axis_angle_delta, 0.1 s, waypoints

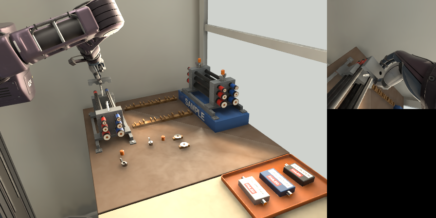R 346 200 185, 21 0 -98, 0 100 0, 31, tips 13 17 104, 20 60 105, 5 60 105, -9 35 48, -18 35 43. Base. Camera 284 -857 529, 28 85 -44, 94 -34 -7

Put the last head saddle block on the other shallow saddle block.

position: 0.0 0.1 -0.5; rotation: -0.14 -0.95 0.29 1.5; gripper: 1.6; thumb: 0.1 1.8 -0.4; index: -0.1 -0.9 -0.2; middle: -0.1 -0.9 -0.3; ring: 0.0 0.0 0.0; little: 0.1 -0.1 0.1
base: 0.0 0.0 0.0
